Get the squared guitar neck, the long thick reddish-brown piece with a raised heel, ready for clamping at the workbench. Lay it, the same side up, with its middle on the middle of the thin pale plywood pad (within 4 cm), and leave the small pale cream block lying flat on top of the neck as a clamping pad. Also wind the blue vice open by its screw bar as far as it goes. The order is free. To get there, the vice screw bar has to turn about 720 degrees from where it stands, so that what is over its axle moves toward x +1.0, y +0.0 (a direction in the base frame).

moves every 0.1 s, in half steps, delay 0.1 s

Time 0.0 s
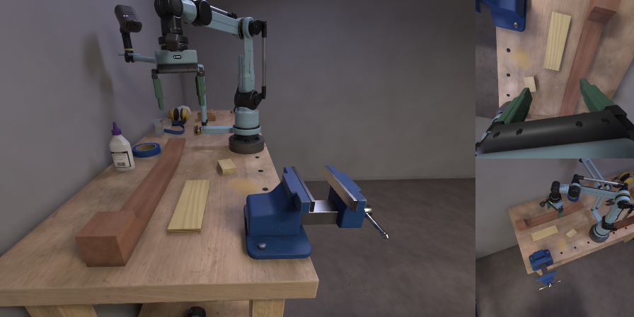C524 R468525398504600495408501461094

hold
R490516497494504496500
R478540491486510490500
R462564484476516488500
R450580480467520487500
R443588478464524488500
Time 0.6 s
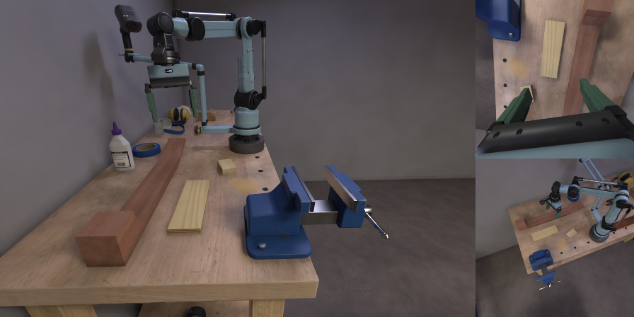C524 R460538394511597477405504470094

R440588477462524491500
R438590476460526496500
R439588478459526498500
R444578482464522501500
R452564486470520505500
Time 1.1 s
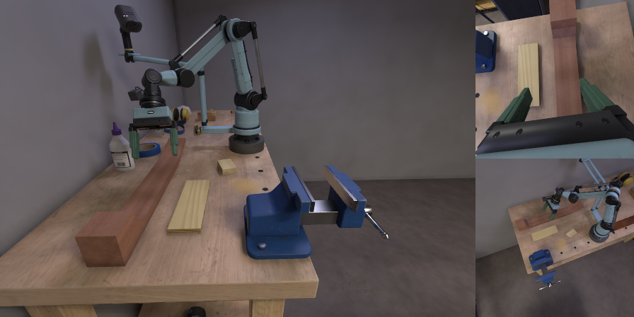C524 R444561388507582443400502492094

R469540490481514505500
R488518496
hold
hold
R500502500
R500520494
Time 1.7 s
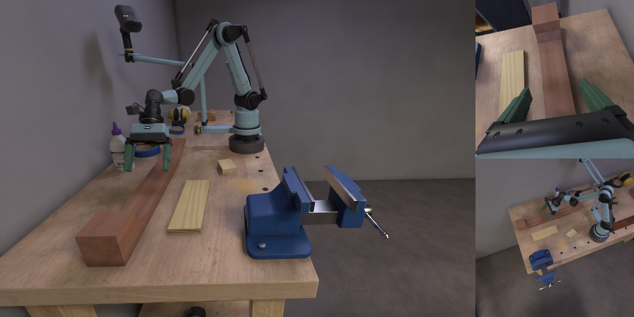C524 R440567387501576436400500498094

R502538489
R503550484
R502554482
R503552484
R503546486
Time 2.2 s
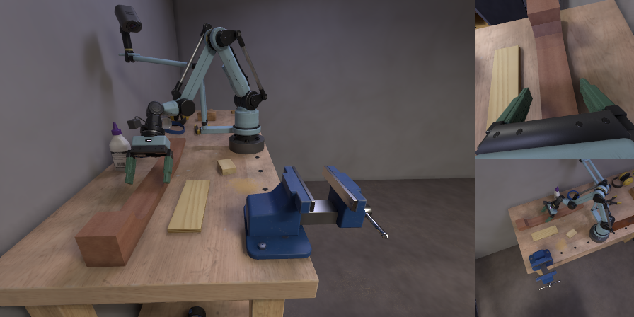C524 R441578383501576436400500498094

R502528493
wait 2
R500500500500500500460
R500500500500500500460
R500500500500500500460
hold
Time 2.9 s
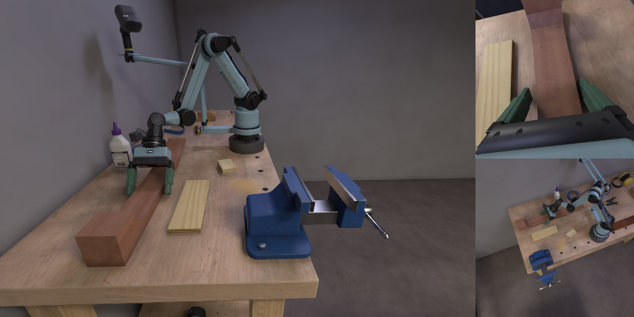C524 R441583382501576436400500498094

hold
R500500500500500500460
R502500499500500500460
R502502499500500500490
R502502499500500500490
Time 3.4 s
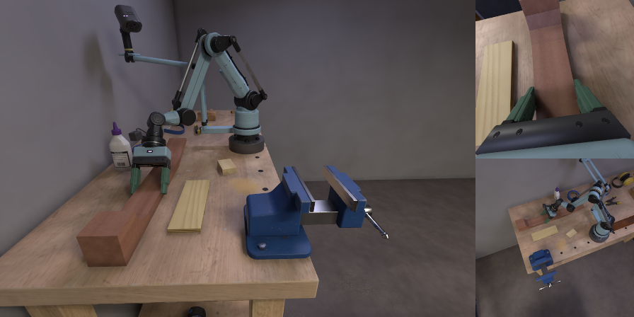C524 R441583382501576436400500498072

R502502499500500500490
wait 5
R502484499
R504464499
R515448488500498500500
R531442476
R553462459497496499500
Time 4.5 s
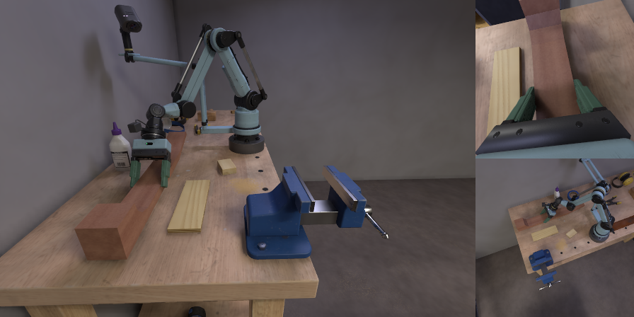C524 R445573379502577437400500497072

R569488445497494499500
R580500438498494501500
R580502438498494501500
R576502440497492499500
R571500444
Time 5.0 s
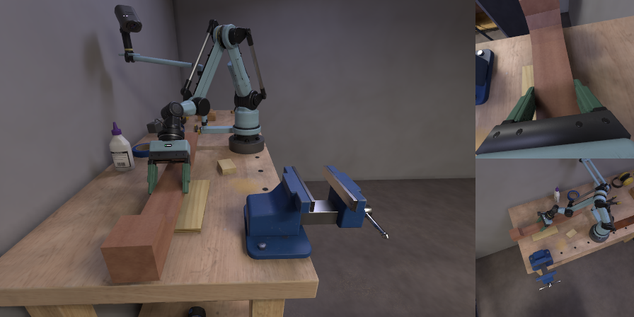C524 R465573364505577436400500493072

R558500455498496501500
R543500467498496501500
R523498483
hold
hold
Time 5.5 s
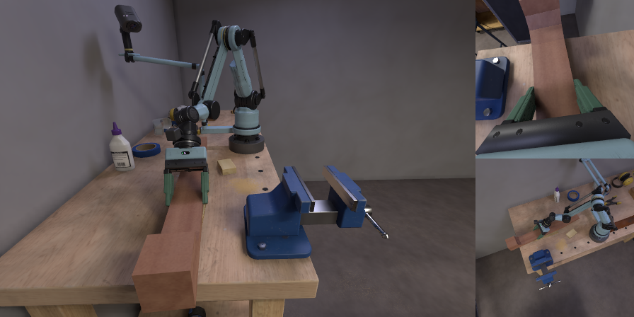C524 R474574356506577436400500490072

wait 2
R500510500
R500522500
R500526500
R501526502500498500522
R501516502
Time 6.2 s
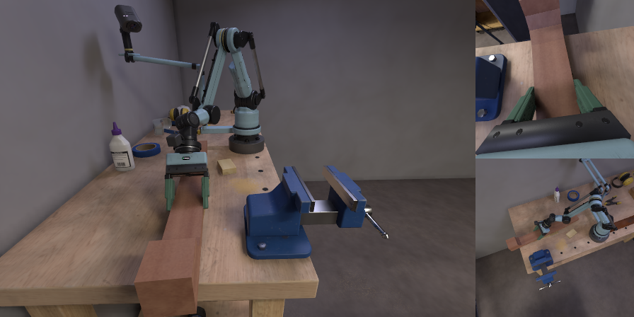C524 R474579356506577436400500490072

hold
R500502500
hold
hold
hold
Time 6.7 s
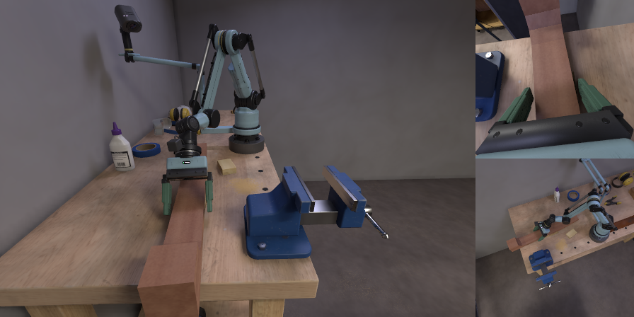C524 R475580356507576436401500489094

hold
R500480500
R499456503
R503438514502500499500
R509434531506498500497
R520454561511494502500
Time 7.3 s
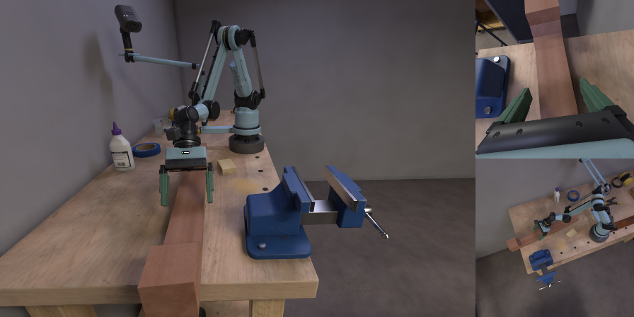C524 R475572358507577436401500489094

R528482588516492503500
R533500601520492501500
R533504605522490502495
R533506607522490502500
R533508607520490503500
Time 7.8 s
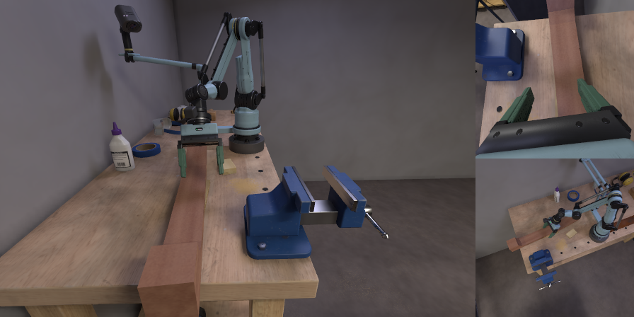C524 R482566383509587451402500482086

R533506607521490505500
R533506607521490505495
R533506607521490505500
R531506601521492505500
R526504588518494504500
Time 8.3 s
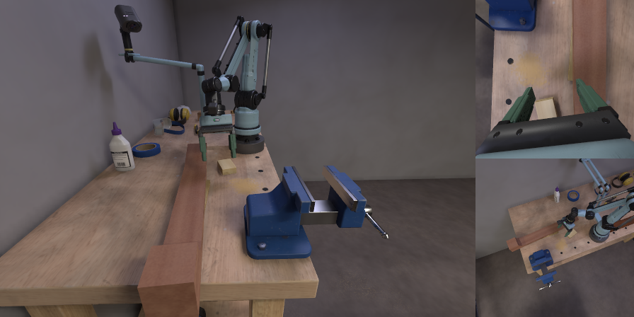C524 R491567412508594468404499473081

R521504569514494503500
R513502540509496501500
R505502513504498500500
hold
hold
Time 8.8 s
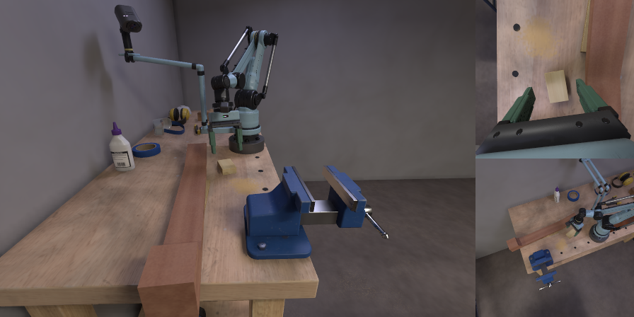C524 R495568424507597477405500470081

R501518497
R500538494
R501550491
R501554491
R501552491
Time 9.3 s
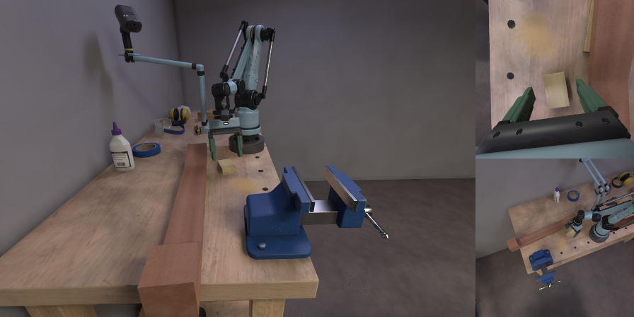C524 R495577423507597477405500470081

R502544493
R501524497
R500508500
hold
R500500500500500500460
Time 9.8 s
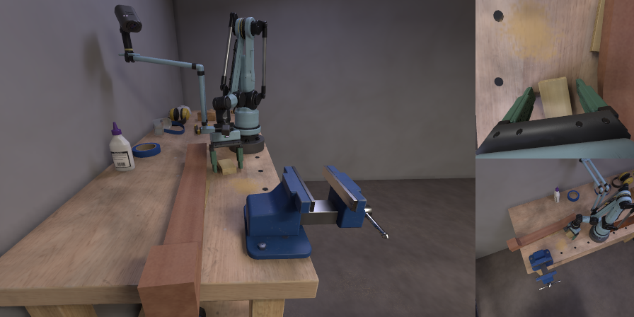C524 R495584421507597477405500470081

R500500500500500500460
R500500500500500500460
hold
R499500498500500500460
R499500498500500500460
R500500500500500500460
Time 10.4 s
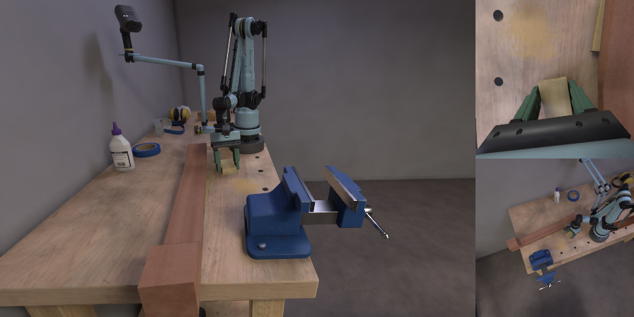C524 R495584421507597477405500470049

R500500500500500500490
R500500500500500500490
R500500500500500500490
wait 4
R500480500
R500462500
R499446496
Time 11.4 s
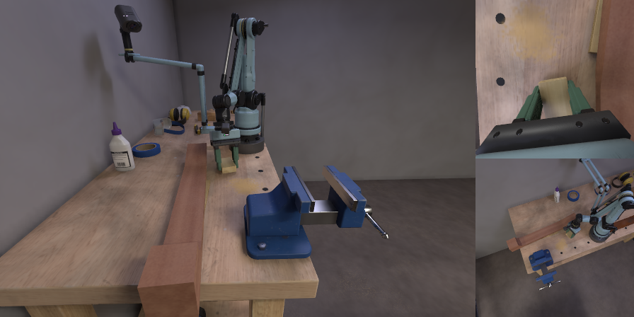C524 R495580421507597477405500470049

R495440487
R487444464500502500500
R478456440500506500500
R470470419500508500500
R467482410498508501500
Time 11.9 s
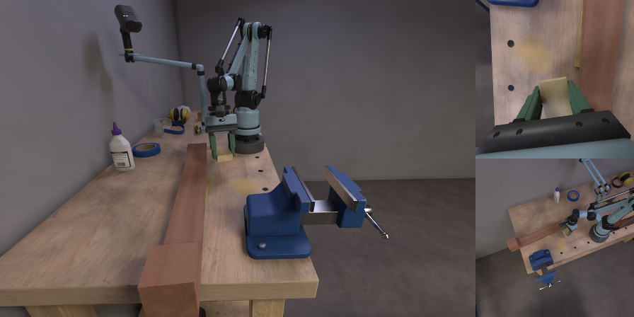C524 R491567410506597477404500473049

R463490407498508501500
R461496408498510501500
R458500409500512500500
R457504412500512500500
R455506414498512501500
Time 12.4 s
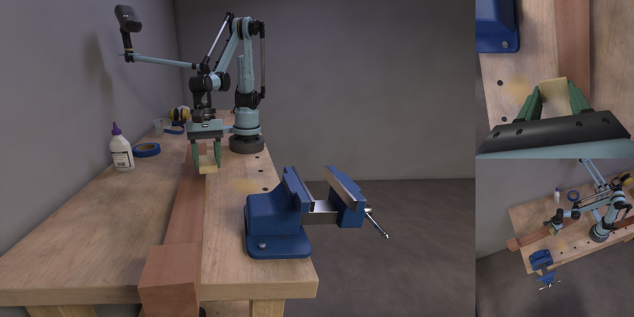C524 R480567385504597477402500482049

R458506422498512501500
R466504438498510501500
R475502456498506501500
R487502477
hold
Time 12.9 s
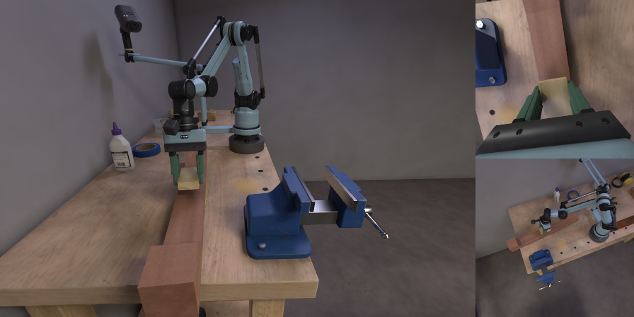C524 R473568370502597476401500489049

R500500500500500500500
hold
R500502500
R500510500
R500518500
R500522500
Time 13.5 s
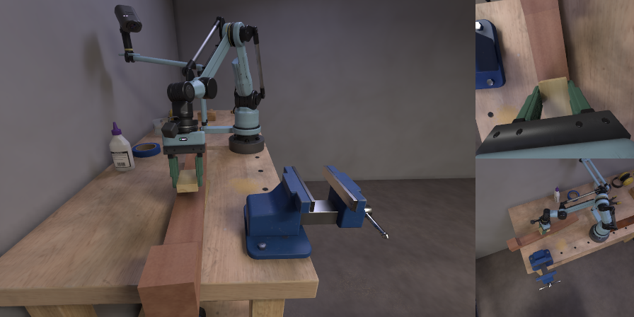C524 R473570370502597476401500489049

R500524500
R500524500
R500520500500500500531
R500512500
hold
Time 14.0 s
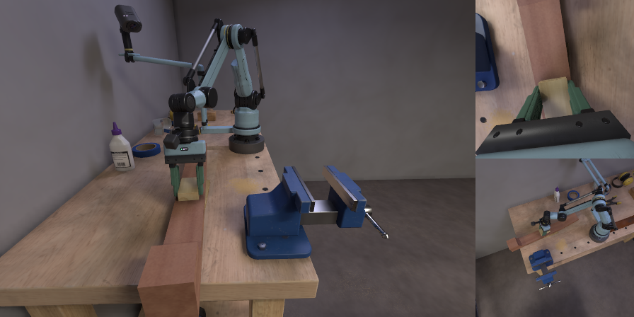C524 R473575370502597476401500489054

hold
hold
hold
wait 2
R500478500
R502452499500500500492
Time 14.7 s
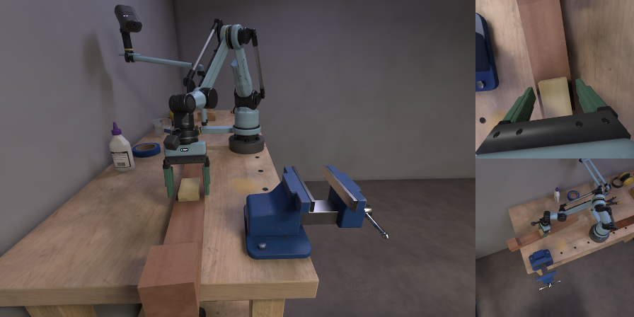C524 R473575370502597476401500489080

R511430496498498501500
R526422488496496501466
R550426479495490504500
R574436468494486507460
R589446463490482508464
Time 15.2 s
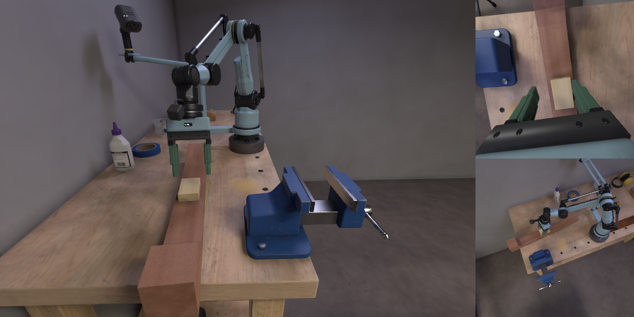C524 R481556367502596473401497484051

R595454463489480510466
R598462466488478513500
R602470471487474516491
R604476474485472518500
R606478476485472523495
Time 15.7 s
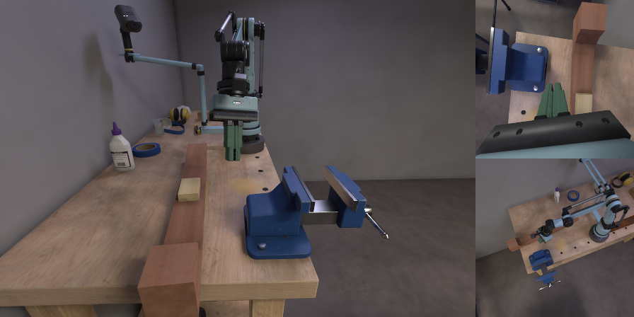C524 R507545358497593463408483465003

R604484476486472526500
R607486477487470528500
R606488480490470529500
R608490481491470533500
R604494483492472537500
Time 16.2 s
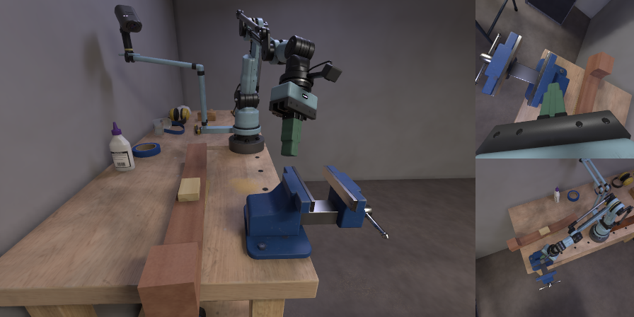C524 R536541352485585450429456446000

R605498484496474540500
R607504484498474541500
R604510483501476542500
R599522485504478545500
R595536486506478545500
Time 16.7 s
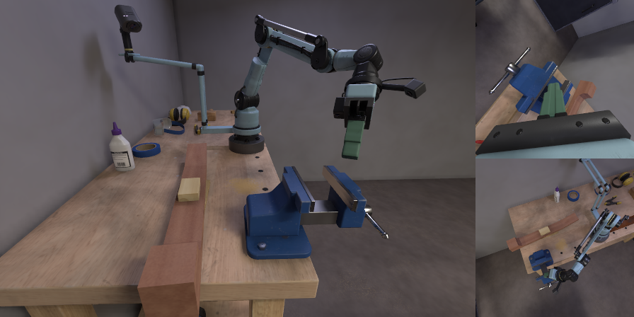C524 R564542348466574442465433434000

R582556486509482541500
R569570489509486537500
R548562493509488529500
R534546494508492521500
R518524496503496509500
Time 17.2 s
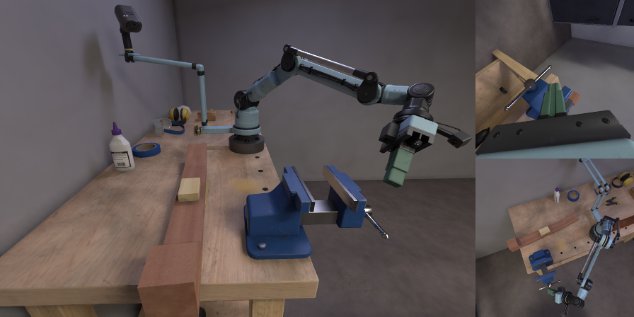C524 R583557346451565442499432426000

hold
R500502500500500500500
hold
hold
R486506490
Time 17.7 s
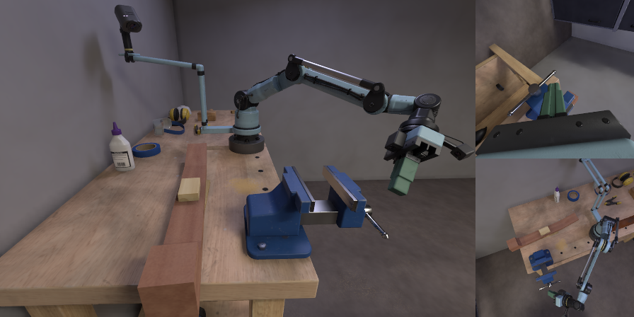C524 R584559345449564442501433426000

R473514480
R466524472
R467532469
R474538469
R483544472
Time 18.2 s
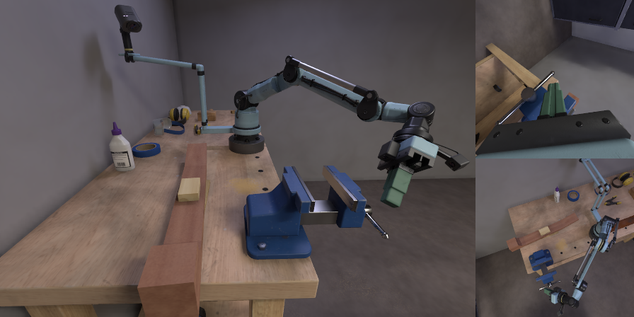C524 R577565339449564442501433426000

R492550477
R497556486
R501562502
R502572516
R501570536
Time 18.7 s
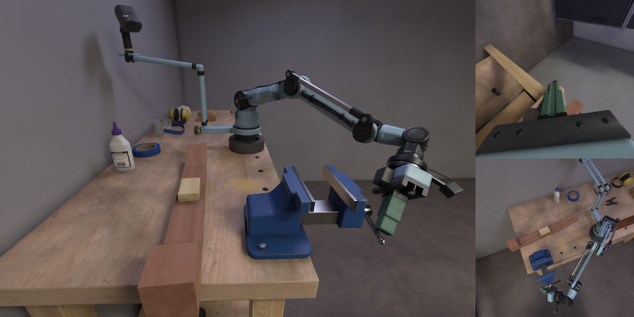C524 R576579336449563442502433426000

R499560556
R499540573
R499520584
R498490582
R496466576
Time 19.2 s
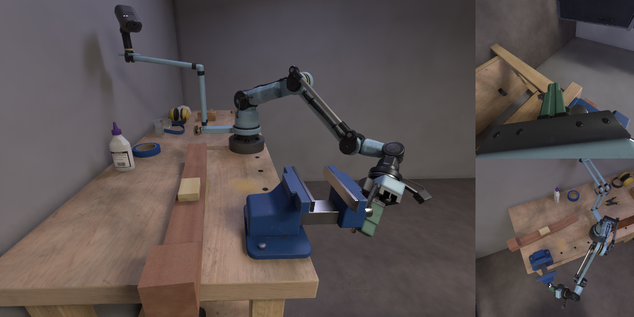C524 R576588352450563440502432426000

R495444562
R494428543
R495418517
R495416493
R496422465
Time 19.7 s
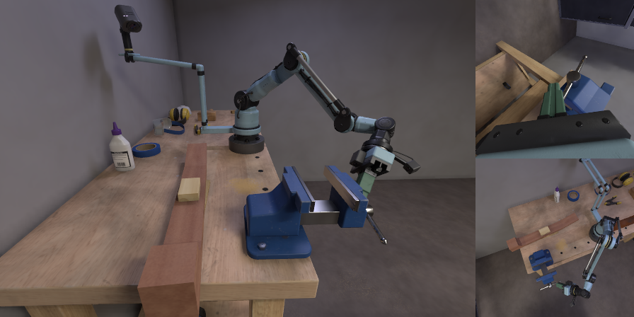C524 R577575362451564441502433426000

R496436444
R497458429
R498480420
R500508419
R499532423
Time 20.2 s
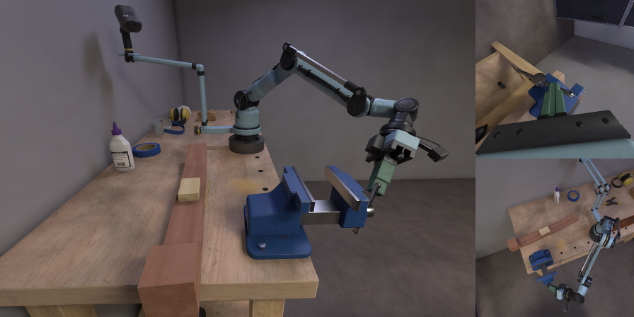C524 R577563346450565443501434425000

R499554441
R498570460
R499580485
R497582510
R498574535
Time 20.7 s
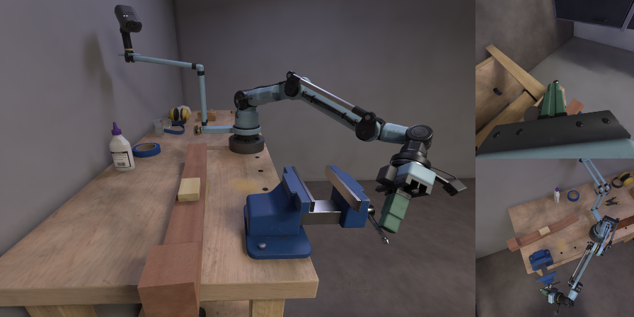C524 R578579337449563442501433426000

R499560556
R502538574
R499518584
R496488582
R496464576
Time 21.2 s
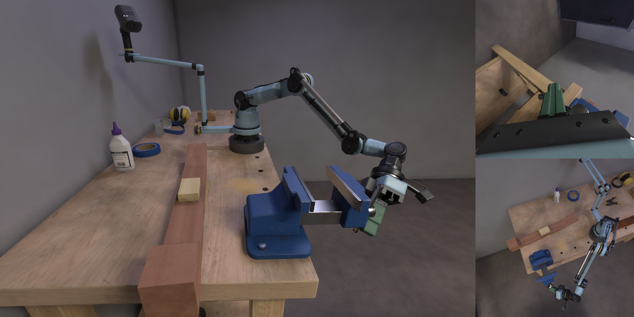C524 R578588353450563440502432426000

R496444559
R496428540
R495418515
R495416491
R495424463
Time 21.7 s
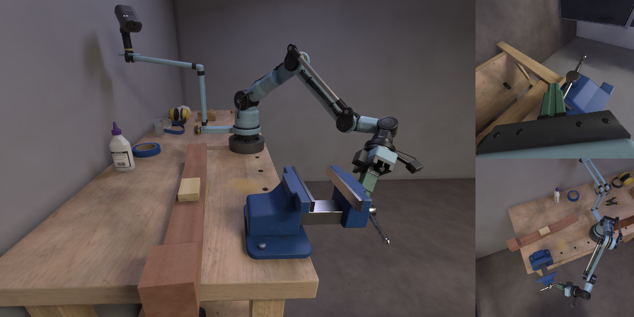C524 R578572362451564441502433426000

R498436443
R498458426
R499480417
R498506420
R498526430
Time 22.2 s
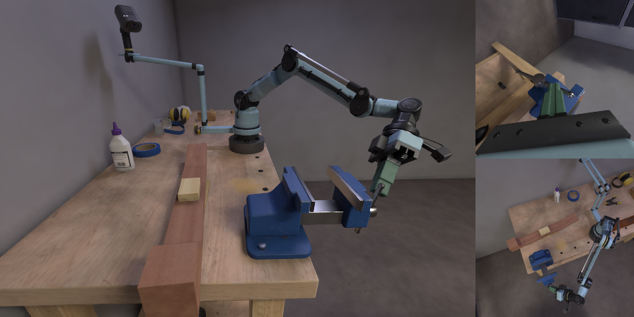C524 R578563346450565443501434425000

R498534449
R498530467
R497518482
hold
hold
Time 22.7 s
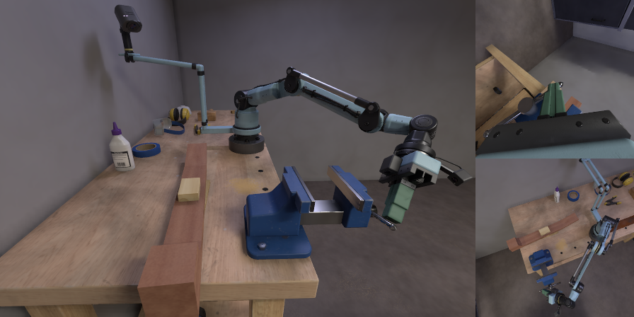C524 R578570336449564442501433426000

R499500498
hold
R501504497
R500508496
R500510496
R500512496
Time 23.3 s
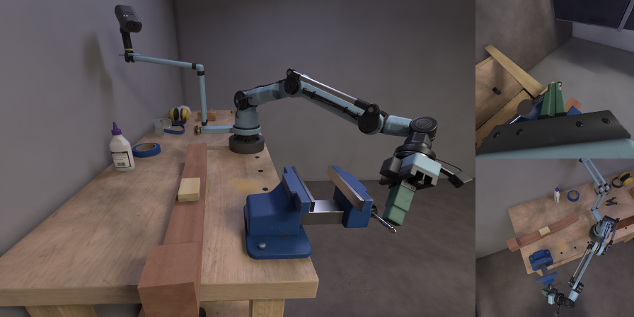C524 R578571336449564442501433426000

R500512496
R500510496
R499510498
R499512498
R500500500
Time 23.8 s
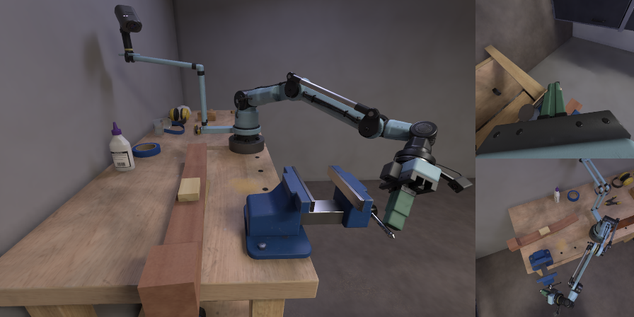C524 R578573335449563442502433426000

hold
hold
hold
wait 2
R505488502
R513474506500500500511
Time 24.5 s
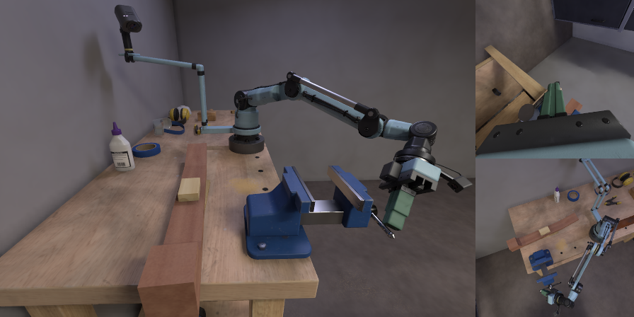C524 R579571335449564442501433426000

R518460513
R522450520500500500540
R522448526500500500540
R520450531500500500540
R517458528500500500536
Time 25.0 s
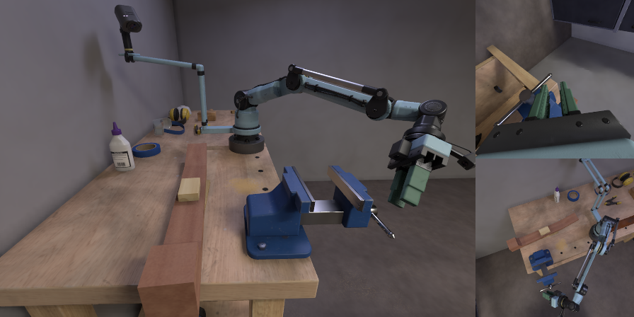C524 R584559341450564442501433426038

R512470521
R506484511
hold
hold
hold
